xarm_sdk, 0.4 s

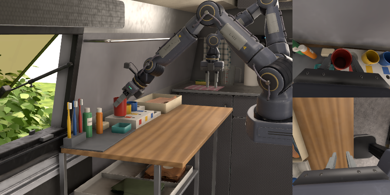R 391 -284 982, 0 0 -100, -100 0 0, 30. L 703 147 943, 70 -1 -71, 0 -100 1, 56. Base. Camera 6 1689 1239, 35 -92 -16, -94 -35 0
right.set_servo_cartesian([391.5, -284.2, 981.9, 180.0, 0.0, -89.9])
right.set_gripper_position(235)
left.set_servo_cartesian([703.5, 147.4, 943.3, 179.6, -44.7, 0.1])
left.set_gripper_position(434)
base.move(0.0, 0.0, 0.0)

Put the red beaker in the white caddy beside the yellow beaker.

right.set_servo_cartesian([391.5, -284.1, 981.8, 180.0, -0.1, -89.9])
left.set_servo_cartesian([730.8, 100.8, 934.7, 179.5, -44.8, 0.1])
left.set_gripper_position(410)
base.move(0.0, -0.3, 0.0)
